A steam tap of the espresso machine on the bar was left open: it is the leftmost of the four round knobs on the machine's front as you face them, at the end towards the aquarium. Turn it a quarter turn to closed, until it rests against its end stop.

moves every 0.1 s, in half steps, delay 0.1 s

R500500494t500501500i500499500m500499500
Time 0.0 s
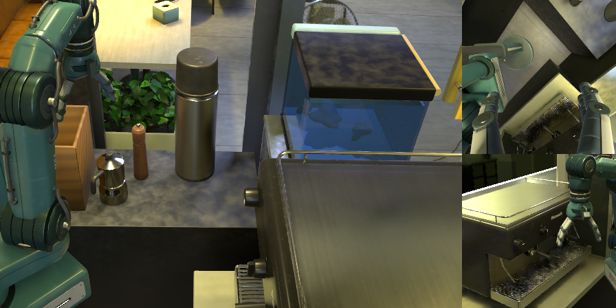C538 R434657483500600500568500574106t500437622i510562623m490562623e424619428

R507504493499498493500t500509500i500491500m500491500
R519510488498496483500t500512500i500488500m500488500
R532518481497494473500t500511499i500489499m500489499
R546526476495492466500t500508499i500490499m500490499
R557532471494492462500t500506500i500496500m500496500
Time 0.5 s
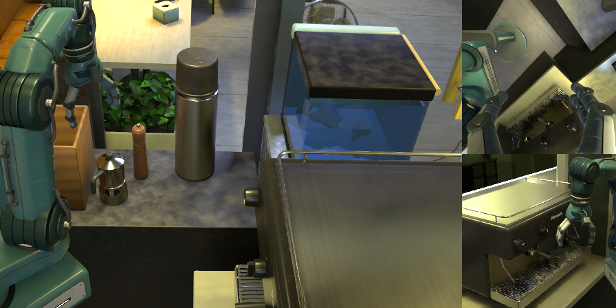C538 R441661480518598497564491577083t500450622i510548623m490548623e423618425

R565536469494492462500t500503500i500499500m500499500
R565538469494492462500t500505502i500492501m500492501
R565538469494492462500t500499500i500497500m500497500
R566536468494492462500t500501500i500499500m500499500
R567536469493492463500t500514499i500490500m500490500
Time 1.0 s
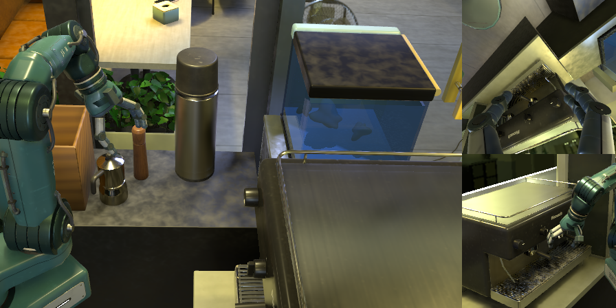C538 R459671472552585494551475582074t500454623i510543623m490543623e424618418

R567536469493492463500t500502500i500501500m500501500
R569538471494492462500
R569536471494492462500t500494499
R569534471494492462500
R569534471494490462500
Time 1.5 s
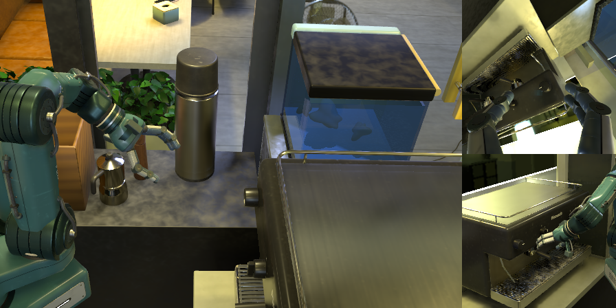C538 R479680465579562494534465587073t500456622i510543624m490543624e427618418

R569534474494490462500
R570532475495492463500
R573532475495492463500
R570528478494492462500e549538552
R566524482494490462500
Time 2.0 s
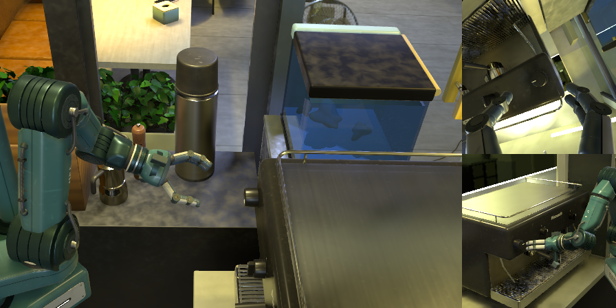C538 R500690459596527498512463592073t500455622i510543623m490543623e436623429

R558518483494490462500
R548514487494492464500
R537508493495494472500
R527504497496494479500
R516500496499496487500
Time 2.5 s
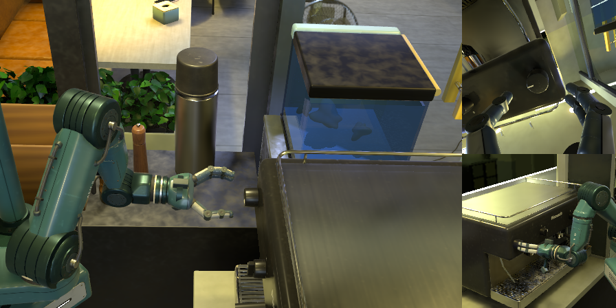C538 R511692457600503504497466594074t500455622i510543623m490543623e447635439

hold
R500498497500500497500
hold
hold
hold
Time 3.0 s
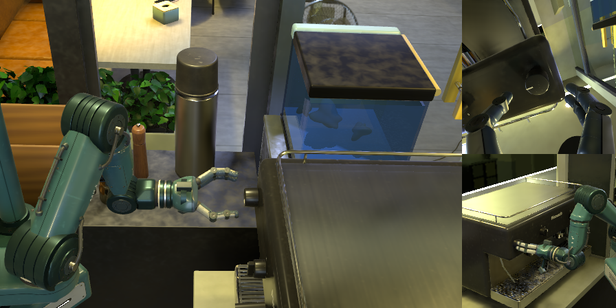C538 R512692457600500504496466594074t500455622i510543623m490543623e448637439

hold
hold
R496498496
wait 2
R500500497t500502501
R509502497t500512501i500492500m500492500
R517504498t500514500i500489500m500489500
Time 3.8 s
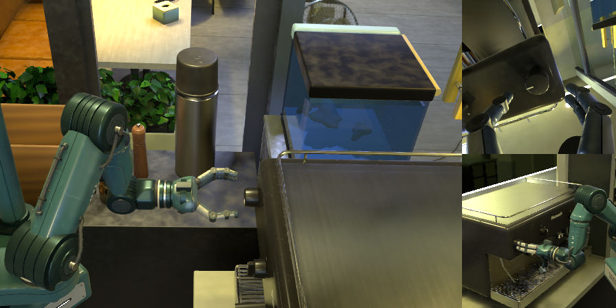C538 R512692457600500504496466594069t500459623i510542624m490542624e449637439

R526504498t500510500i500489500m500489500
R531502498i500488500m500488500
R528502498t500502500i500488500m500488500
R520500498t500508500i500488500m500488500
R509498497t500512500i500488500m500488500
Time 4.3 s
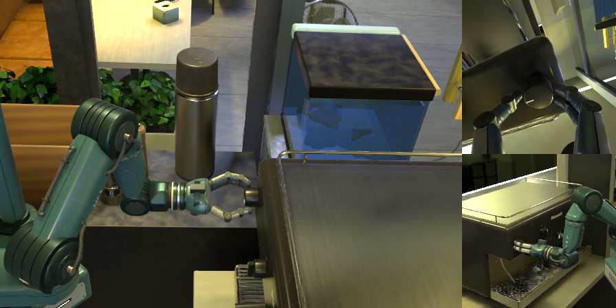C538 R520693457600500504496466594039t500470623i510524624m490524624e453639437

Rt500513500i500499500m500497500
Rt500506498i500494498m500494498
Rt500519492i500483494m500484494
Rt500530485i500473489m500473489
R499498499497500500500t500533483i500472488m500472488
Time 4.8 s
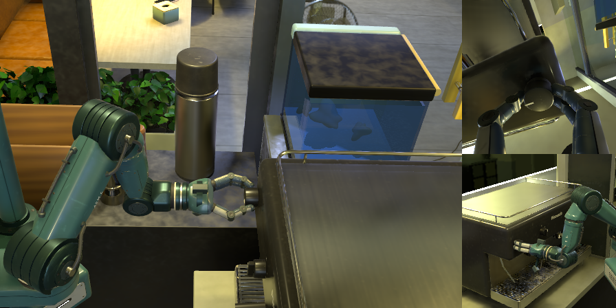C538 R520693457600500504496466594032t500475622i510522623m490522623e453639437

R497500497480500499500t500533483i500472488m500472488
R497500497460500499500
R497498497436500497500
R497498497417502496500
R497500497404502494500
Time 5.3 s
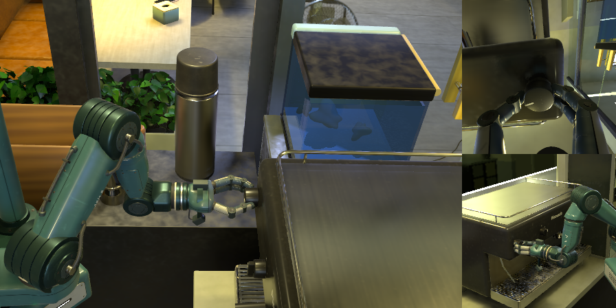C538 R520693457600500504496520598031t500476622i510522623m490521623e453638438

R497500497397500496500
R497498497394500496500
R497498497398500494500
R497498497412502495500
R497498497427502495500
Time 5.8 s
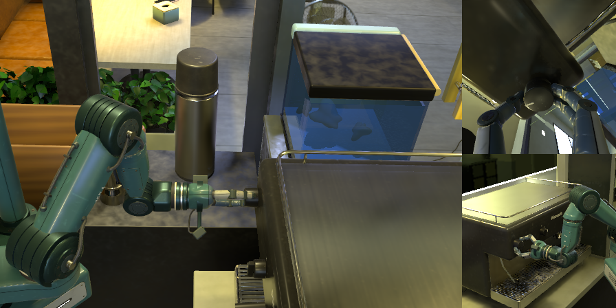C538 R520693457600500504498589546031t500476622i510522623m490521623e454638440

R497498497445500497500
R497498497463500499500
R497498497482500498500
hold
hold
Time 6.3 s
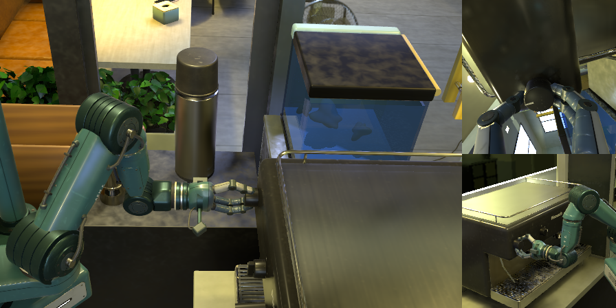C538 R520693457600500504498597525031t500476622i510522623m490521623e454638440

Rt500525490i500478492m500478492
R494498497t500509497i500492498m500492498
R489498497t500499500i500501500m500501500
R480498497t500498500i500502500m500502500
R463496496t500497500i500503500m500503500
R448494494t500497500i500504500m500504500
R435488495t500489500i500512500m500513500
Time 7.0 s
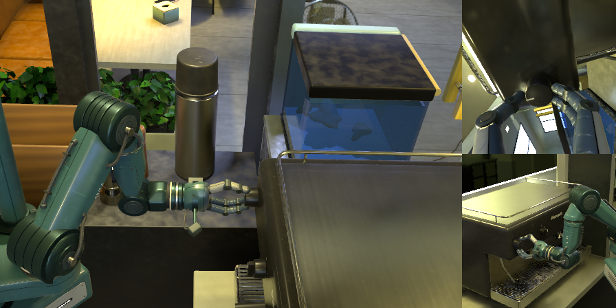C538 R515693457600500505499597525038t500473622i510525623m490525623e450636442

R429480498t500483501i500518500m500519500e450482506
R434474497e449478493
R439474494500502500500t500492500m500509499e453480479
R453478494e465486481
R469484493e478488482
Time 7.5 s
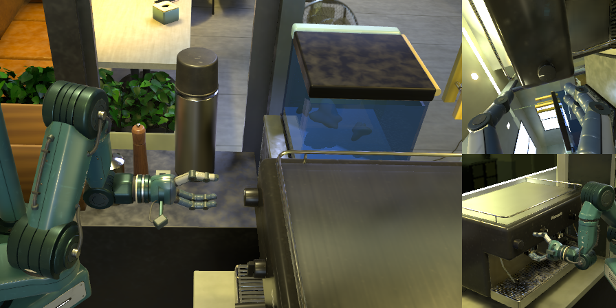C538 R497687456600500504499597524072t500456623i510543623m490543623e437631439

R486490497
R496496498
hold
hold
hold
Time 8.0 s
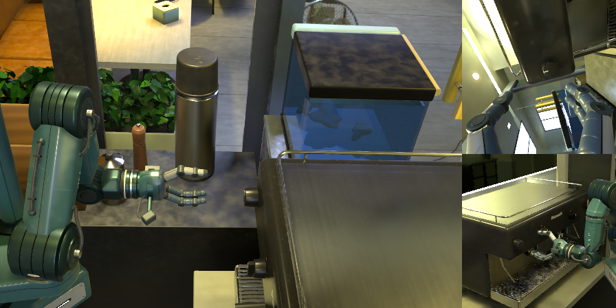C538 R495686456600500504499597524073t500456622i510543623m490544623e436630438

hold
hold
hold
hold
hold
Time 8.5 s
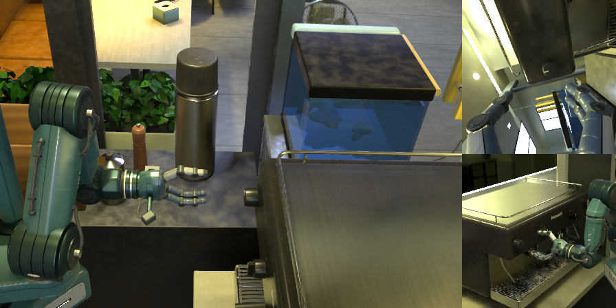C538 R495686456600500504499597524073t500456622i510543623m490544623e436630438

hold
hold
hold
hold
hold
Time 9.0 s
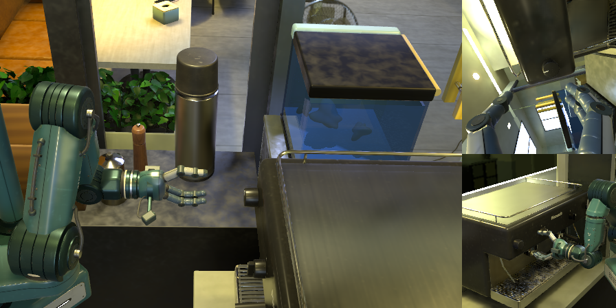C538 R495686456600500504499597524073t500456622i510543623m490544623e436630438

done
